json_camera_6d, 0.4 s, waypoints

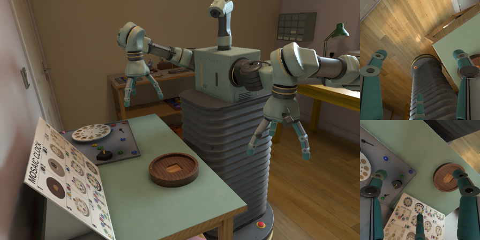R -158 -93 1023, 7 92 39, 49 31 -82, 142, tips 0 -82 147, 71 41 147, -71 41 147. L 273 72 723, 2 91 41, -95 15 -29, 142, tips 0 82 147, 71 -41 147, -71 -41 147. Base. Camera 1368, -6 -92 -39
{"right": {"position": [-0.158, -0.093, 1.023], "rotation": [0.871, -0.244, 0.427, 0.487, 0.312, -0.815], "gripper": 0.142, "thumb": [0.000, -0.082, 0.147], "index": [0.071, 0.041, 0.147], "middle": [-0.071, 0.041, 0.147]}, "left": {"position": [0.273, 0.072, 0.723], "rotation": [0.323, 0.383, -0.865, -0.946, 0.153, -0.286], "gripper": 0.142, "thumb": [0.000, 0.082, 0.147], "index": [0.071, -0.041, 0.147], "middle": [-0.071, -0.041, 0.147]}, "base": [0.000, 0.000, 0.000]}

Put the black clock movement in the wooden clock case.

{"right": {"position": [-0.159, -0.092, 1.023], "rotation": [0.871, -0.243, 0.427, 0.487, 0.312, -0.815], "gripper": 0.142, "thumb": [0.000, -0.082, 0.147], "index": [0.071, 0.041, 0.147], "middle": [-0.071, 0.041, 0.147]}, "left": {"position": [0.260, 0.101, 0.734], "rotation": [0.684, 0.286, -0.672, -0.729, 0.309, -0.610], "gripper": 0.142, "thumb": [0.000, 0.082, 0.147], "index": [0.071, -0.041, 0.147], "middle": [-0.071, -0.041, 0.147]}, "base": [0.000, 0.000, 0.000]}
